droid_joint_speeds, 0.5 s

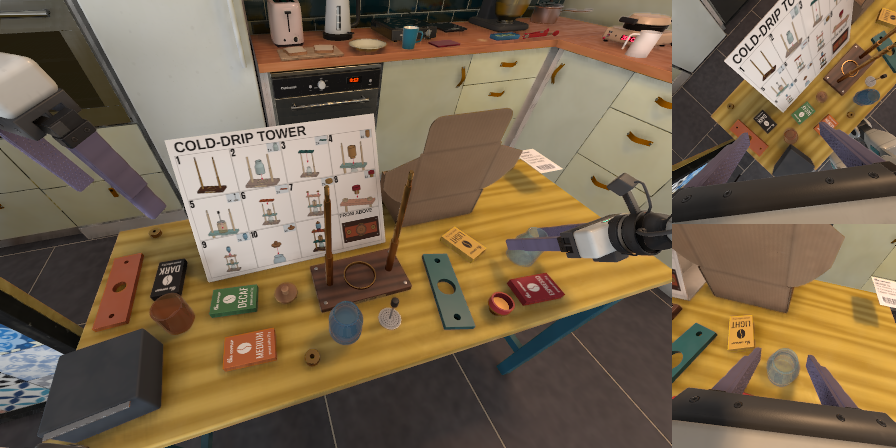R joints 87 67 -108 86 -78 30 -18, 606 -363 61, 57 31 -76, 49 -87 0, 83. L joints 141 75 -113 118 -72 97 27, 384 339 295, 20 -6 -98, -26 -96 0, 128. Torso joints 332. Base. Head 8 46. Camera 150 11 522, 69 10 -72, 14 -99 0

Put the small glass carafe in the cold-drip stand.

[-0.15, -0.06, 0.01, -0.10, 0.06, -0.13, -0.10, 0.35, 0.00, 0.00, 0.00, 0.00, 0.00, 0.00, 0.00, 0.00, 0.000, 0.000, 0.000, 0.000, 0.00, 0.00]
